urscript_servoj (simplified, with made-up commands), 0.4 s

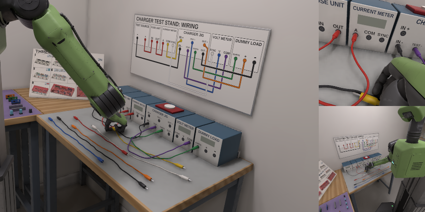R joints -21 41 100 -58 105, 377 -454 -4, 33 12 -94, 25 -97 -3, 10, tips 18 29 106, 18 65 107, 7 43 74, -10 40 66. Torso joints 824. Base. Camera -841 -342 536, 92 -24 -31, -22 -97 11
servoj([-0.3750, 0.7139, 1.7451, -1.0163, 1.8359])
rq_move(228)
set_thumb([0.018, 0.029, 0.106])
set_index([0.018, 0.065, 0.107])
set_middle([0.007, 0.043, 0.074])
set_ring([-0.010, 0.040, 0.066])
set_torso([0.824])
set_base([0.000, 0.000, 0.0000])

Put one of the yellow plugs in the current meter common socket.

servoj([-0.3742, 0.7122, 1.7429, -1.0150, 1.8350])
rq_move(246)
set_thumb([0.018, 0.033, 0.106])
set_index([0.018, 0.059, 0.108])
set_middle([0.007, 0.043, 0.073])
